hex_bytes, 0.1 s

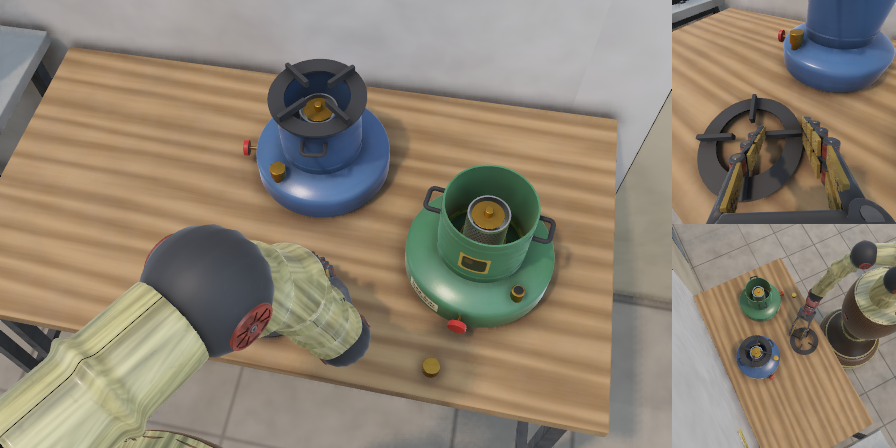R -114 1118 548, -28 69 67, 93 1 38, 58. Camera 1151, -4 86 50, 100 5 0

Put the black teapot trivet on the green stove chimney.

8388057C97F87FE80AA08
